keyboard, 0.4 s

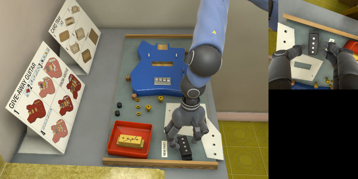R 146 846 653, -2 100 -1, -99 -2 -14, 46, tips 0 -35 176, 15 33 178, -15 33 178. Base. Camera 911, -3 67 74, 100 5 0

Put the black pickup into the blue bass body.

> a1 f10 w1
